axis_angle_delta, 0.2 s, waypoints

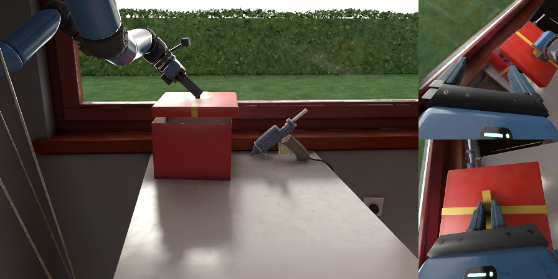R 612 39 262, 56 -44 -70, -62 -78 1, 17. L 478 288 352, 76 -12 -64, -16 -99 0, 94. Camera -163 -833 466, 66 69 -30, 73 -69 0

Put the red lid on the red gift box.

right position: 0.8 1.9 -0.8; rotation: 0.87 0.25 -0.43 0.6; gripper: 1.0
left position: 0.0 0.0 0.0; rotation: -0.54 -0.23 -0.81 0.1
